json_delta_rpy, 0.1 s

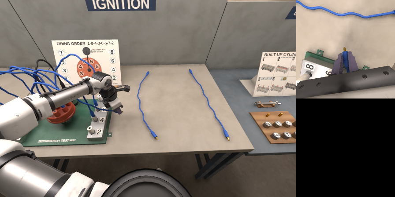R 692 142 70, 9 -13 -99, -84 -55 0, 15. Base. Head -2 47. Camera 250 -2 634, 68 -2 -73, -3 -100 0

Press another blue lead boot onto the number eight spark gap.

{"arm": {"position": {"x": 5.0, "y": 0.9, "z": 26.3}, "rotation": {"roll": 3.3, "pitch": 1.5, "yaw": -3.5}, "grip": 0.00}}
